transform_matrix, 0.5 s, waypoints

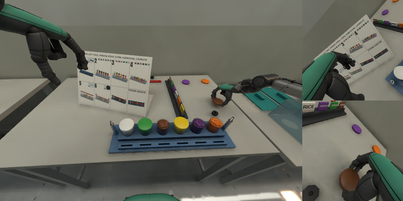R 568 -416 37, 1 0 -100, 97 24 1, 52, tips 16 13 124, 24 80 125, 6 80 125, -10 40 63, -21 39 57. L 408 200 309, 0 1 -100, -96 27 0, 70, tips 14 -4 124, 23 -89 125, 6 -89 125, -10 -40 66, -21 -39 60. Base. Head -2 34. Camera 151 -4 435, 73 -3 -68, -4 -100 1
right matrix: -0.241 0.970 0.010 0.568 0.970 0.241 0.000 -0.416 -0.003 0.010 -1.000 0.037; gripper: 0.052; thumb: 0.016 0.013 0.124; index: 0.024 0.080 0.125; middle: 0.006 0.080 0.125; ring: -0.010 0.040 0.063; little: -0.021 0.039 0.057
left matrix: -0.266 -0.964 -0.001 0.408 -0.964 0.266 0.007 0.200 -0.006 0.003 -1.000 0.309; gripper: 0.070; thumb: 0.014 -0.004 0.124; index: 0.023 -0.089 0.125; middle: 0.006 -0.089 0.125; ring: -0.010 -0.040 0.066; little: -0.021 -0.039 0.060
base: 0.000 0.000 0.000
head: -0.040 0.602

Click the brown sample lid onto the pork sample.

right matrix: -0.027 1.000 0.014 0.520 1.000 0.027 -0.004 -0.325 -0.004 0.014 -1.000 0.096; gripper: 0.037; thumb: 0.017 0.039 0.119; index: 0.023 0.065 0.123; middle: 0.006 0.064 0.121; ring: -0.010 0.040 0.058; little: -0.021 0.039 0.053
left matrix: -0.266 -0.964 0.000 0.408 -0.964 0.266 0.006 0.201 -0.006 0.002 -1.000 0.309; thumb: 0.015 -0.003 0.124; ring: -0.010 -0.040 0.065
head: -0.038 0.600
